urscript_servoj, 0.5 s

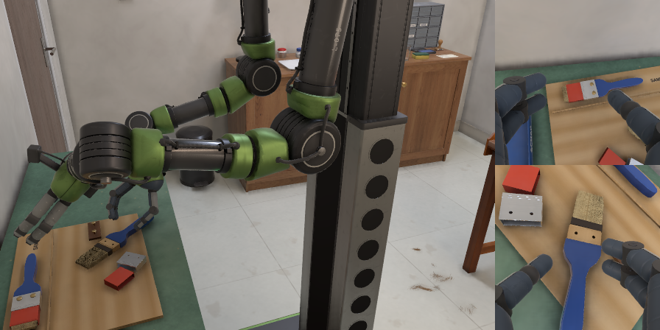R joints 0 -10 88 45 -84 9, 451 -86 67, 57 42 -71, 76 -60 26, 49, tips 0 -34 146, 12 32 147, -12 32 147. L joints 5 2 102 53 -81 56, 607 146 243, 68 -18 -71, -26 -97 0, 61, tips 0 39 146, 12 -39 147, -12 -39 147. Torso joints 828. Base. Camera 472 885 677, -30 -84 -45, -94 34 -1
servoj([0.0012, -0.1832, 1.5367, 0.7834, -1.4656, 0.1612]) # right
rq_move(157) # right
set_thumb([0.000, -0.034, 0.146]) # right
set_index([0.012, 0.032, 0.147]) # right
set_middle([-0.012, 0.032, 0.147]) # right
servoj([0.0860, 0.0339, 1.7794, 0.9224, -1.4155, 0.9694]) # left
rq_move(132) # left
set_thumb([0.000, 0.039, 0.146]) # left
set_index([0.012, -0.039, 0.147]) # left
set_middle([-0.012, -0.039, 0.147]) # left
set_torso([0.828])
set_base([0.000, 0.000, 0.0000])

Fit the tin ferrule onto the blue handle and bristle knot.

servoj([-0.1740, -0.1044, 1.4629, 0.8609, -1.4473, 0.2587]) # right
rq_move(126) # right
set_thumb([0.000, -0.040, 0.145]) # right
set_index([0.012, 0.040, 0.147]) # right
set_middle([-0.012, 0.040, 0.147]) # right
rq_move(131) # left
set_base([0.000, 0.000, 0.0002])
